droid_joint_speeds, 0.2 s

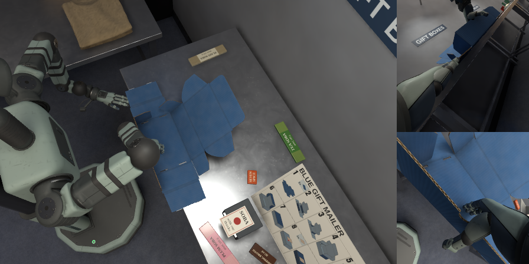R joints 112 0 48 118 52 16 23, 380 -33 829, -29 1 -96, 96 -4 -29, 81, tips 13 -6 103, 18 89 104, 3 90 105, -10 91 102. L joints 56 65 31 99 -69 -10 -117, 341 264 744, 48 -38 -79, -62 50 -61, 24, tips 47 -87 62, 23 -120 81, 4 -127 88, -14 -119 86. Torso joints 731. Base. Camera 338 -502 2097, 20 33 -92, 90 -43 4

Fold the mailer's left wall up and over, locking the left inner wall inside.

[0.00, 0.00, 0.00, 0.00, 0.00, 0.00, -0.01, 0.00, 0.000, 0.000, 0.000, 0.000, 0.000, 0.000, 0.000, 0.000, 0.000, 0.000, 0.000, 0.000, 1.28, 0.51, -0.50, 0.36, 0.98, -0.75, -0.04, 0.70, 0.000, 0.000, 0.000, 0.000, 0.000, 0.000, -0.005, 0.001, 0.005, 0.000, 0.000, 0.000, 0.000, 0.000, 0.000, 0.00]
